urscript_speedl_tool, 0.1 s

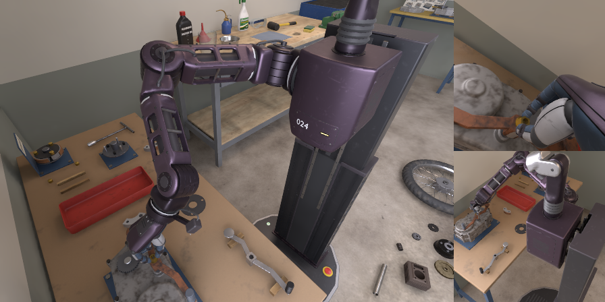R -169 522 239, 3 100 -4, -87 1 -50, 2, tips 12 29 104, 13 49 106, 6 37 55, -8 33 50, -18 34 45. Base. Camera 1490, -1 66 75, 100 1 0

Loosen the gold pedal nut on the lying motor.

speedl(in_tool([0.000, 0.000, 0.000, 0.07, 0.00, -1.75]), a=5)
rq_move(255)
set_thumb([0.000, 0.000, 0.000])
set_index([0.000, 0.000, 0.000])
set_middle([0.000, 0.000, 0.000])
set_ring([0.000, 0.000, 0.000])
set_little([0.000, 0.000, 0.000])
set_base([0.000, 0.000, 0.00])
